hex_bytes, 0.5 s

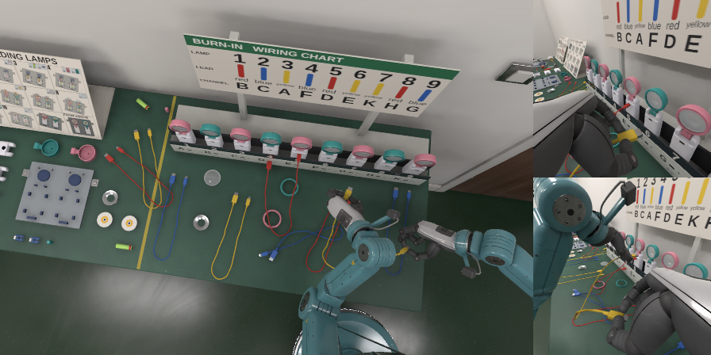R 370 1129 88, -52 77 -36, -57 0 82, 2, tips 19 34 106, 19 56 109, 7 45 63. L 223 1128 232, 29 79 54, 89 -1 -45, 5, tips 18 -33 106, 18 -60 108, 7 -45 63. Base. Camera 1357, 1 97 24, 100 -1 0

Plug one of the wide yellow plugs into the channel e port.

423CC39F87E983C7EAFFF7FF8207F48047E17E88007FF7EE50D363BBF99F82C5BCFED8077FE7FF804801806800800800800800800
